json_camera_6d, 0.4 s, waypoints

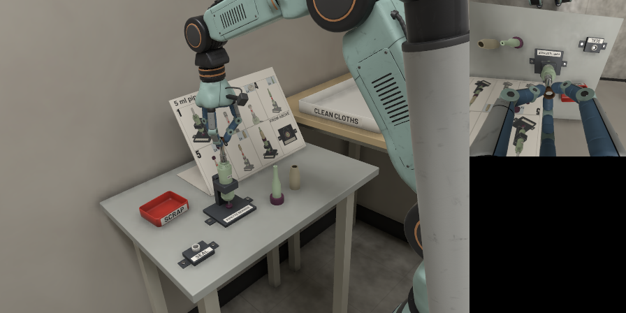R -34 -45 911, 10 88 46, -96 21 -19, 12, tips 0 -12 145, 15 7 146, -11 7 146. Base. Camera 1351, -10 -88 -46
{"arm": {"position": [-0.034, -0.045, 0.911], "rotation": [0.260, 0.418, -0.870, -0.960, 0.208, -0.187], "gripper": 0.012, "thumb": [0.000, -0.012, 0.145], "index": [0.015, 0.007, 0.146], "middle": [-0.011, 0.007, 0.146]}, "base": [0.000, 0.000, 0.000]}

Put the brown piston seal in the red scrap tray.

{"arm": {"position": [-0.038, -0.053, 0.906], "rotation": [0.260, 0.418, -0.870, -0.960, 0.208, -0.187], "gripper": 0.000, "thumb": [0.000, 0.000, 0.139], "index": [-0.008, -0.002, 0.132], "middle": [0.011, -0.002, 0.133]}, "base": [0.000, 0.000, 0.000]}
